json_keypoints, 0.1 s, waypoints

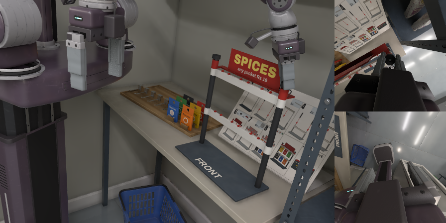R 298 -186 418, 1 1 -100, 0 -100 -1, 94. L 597 251 368, 29 11 -95, 35 -94 0, 29. Base. Camera 652 -611 601, -39 82 -41, 88 47 10
{"right": {"points": [297.8, -186.8, 538.3, 298.5, -129.0, 418.7, 298.4, -243.0, 417.9]}, "left": {"points": [562.6, 238.2, 481.8, 605.6, 228.1, 367.5, 588.3, 274.0, 367.5]}, "base": [0.0, 0.0, 0.000]}

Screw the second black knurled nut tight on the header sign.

{"right": {"points": [298.7, -186.4, 538.2, 298.6, -129.4, 418.2, 298.6, -243.4, 418.2]}, "left": {"points": [560.6, 248.3, 480.9, 598.5, 240.7, 366.8, 596.6, 261.6, 366.7]}, "base": [-0.3, 0.1, 0.000]}
